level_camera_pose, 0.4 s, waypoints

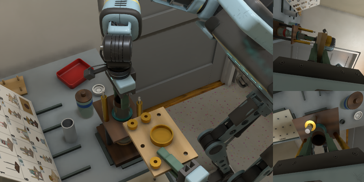R -55 840 697, 0 100 0, -44 0 90, 41. L 56 757 453, -64 0 77, 0 -100 1, 10. Camera 1066, -1 75 66, 100 1 0
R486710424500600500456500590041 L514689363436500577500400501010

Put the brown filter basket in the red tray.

R487697424500600500455500589031 L514689363436500577500400501000
